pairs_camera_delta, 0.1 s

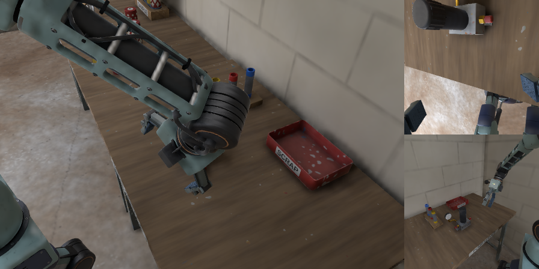R -70 50 655, -33 26 91, 60 80 -1, 138. Base. Camera 662, 2 -73 -68

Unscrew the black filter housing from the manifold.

position x=+11 y=-15 z=+22 rotation rx=-9.4 ry=-1.1 rz=-3.1 | base forward=+0 left=+0 turn_left=+0.0
